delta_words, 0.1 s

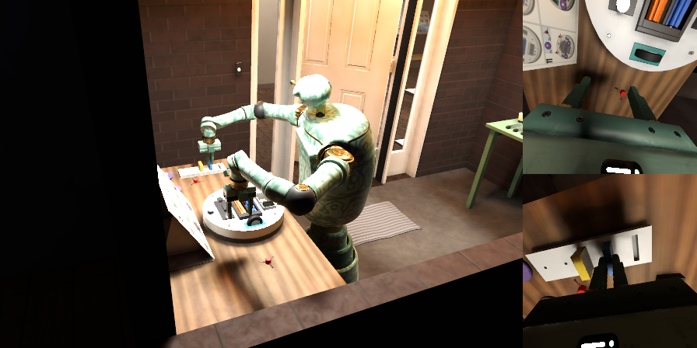R -247 968 1857, -1 100 0, 93 0 36, 11. L -58 844 1217, 0 100 0, 93 0 37, 68. Base. Camera 1022, 1 49 87, 100 -3 0

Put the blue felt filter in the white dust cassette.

R up 8 away 1 tipaway 0 close 11 B500500500
